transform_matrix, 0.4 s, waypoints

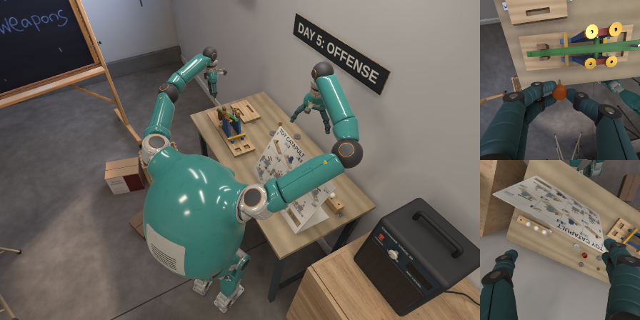R 453 -239 430, 0 0 -100, 0 100 0, 126, tips 0 -75 146, 12 74 147, -12 74 147. L 605 366 258, 0 -1 -100, -65 -76 1, 12, tips 0 16 145, 12 -13 146, -12 -12 146. Base. Camera -440 -469 1204, 56 36 -75, 53 -85 -1
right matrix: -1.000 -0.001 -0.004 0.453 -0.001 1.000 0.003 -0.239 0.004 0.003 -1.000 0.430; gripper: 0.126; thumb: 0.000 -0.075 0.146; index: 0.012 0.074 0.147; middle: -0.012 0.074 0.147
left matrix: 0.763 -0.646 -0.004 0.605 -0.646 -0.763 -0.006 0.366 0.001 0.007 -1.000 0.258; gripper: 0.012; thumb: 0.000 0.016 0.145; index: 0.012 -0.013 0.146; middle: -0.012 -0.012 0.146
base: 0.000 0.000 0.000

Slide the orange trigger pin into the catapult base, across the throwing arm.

right matrix: -1.000 -0.001 -0.003 0.453 -0.001 1.000 0.004 -0.239 0.003 0.004 -1.000 0.429
left matrix: 0.763 -0.646 -0.005 0.606 -0.646 -0.763 -0.004 0.365 -0.001 0.006 -1.000 0.258; gripper: 0.000; thumb: 0.000 0.008 0.142; index: 0.012 -0.005 0.143; middle: -0.012 -0.008 0.145
base: 0.002 0.002 0.076
